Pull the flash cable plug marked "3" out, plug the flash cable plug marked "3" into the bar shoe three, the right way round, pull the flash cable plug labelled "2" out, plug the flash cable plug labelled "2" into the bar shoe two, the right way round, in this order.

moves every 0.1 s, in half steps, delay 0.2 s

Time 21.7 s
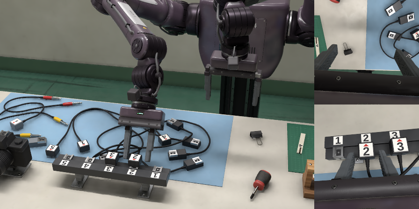C532 R481677468485575436403500524046e461605578 L544651493500600500404500529110e606581541

R530498494
R513498483499500503500
R499498479e507512483
R496498482496500501500e502514487
R495496479494500500500e504508488
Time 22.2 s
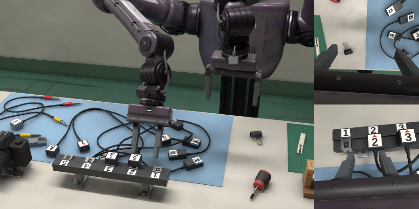C532 R486677469484575436403500524046e462604577 L544651493500600500404500529110e606581541

R496496472494498500500
R498498469494498500500
R498496469
hold
R500494468
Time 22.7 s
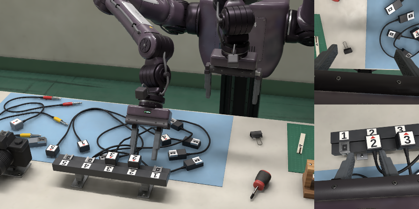C532 R485677469483574435403500525046e463606576 L544650495500600500404500529110e606581541

hold
hold
R501494485496494501500
R502494499498494501500 L499502498
R504498505499494498500
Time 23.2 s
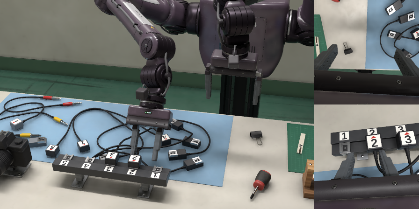C532 R486677468482575436404500526046e463606575 L544650494500600500404500529110e605581541

R505494509
R505474509 L505494507
R504456511 L505496507
R507434527
R510426541
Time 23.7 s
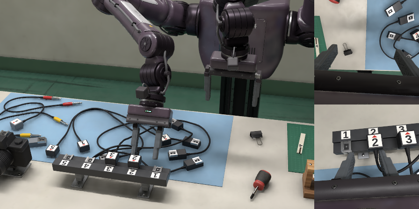C532 R486675469484575436403500524046e462604577 L544651493500600500404500529110e606581541

R512430540
R512444530
R508468516
hold
hold
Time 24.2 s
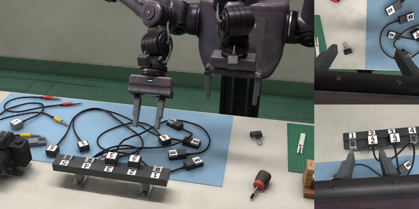C532 R488658478485575435403500524046e461598586 L544650494500600500404500529110e606581541

hold
R503498503
hold
hold
hold
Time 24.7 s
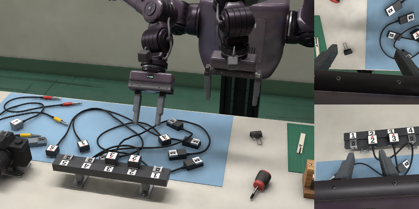C532 R488657478485575436403500524046e461597587 L544651493500600500404500529110e606581541

hold
hold
hold
hold
hold
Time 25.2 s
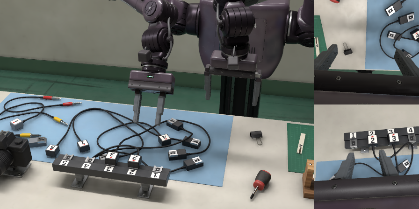C532 R488657479485575436403500524046e461597587 L544651493500600500404500529110e606581541

hold
hold
hold
hold
hold
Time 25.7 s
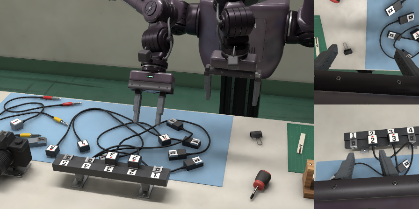C532 R488657479485575436403500524046e461597587 L544651493500600500404500529110e606581541

done
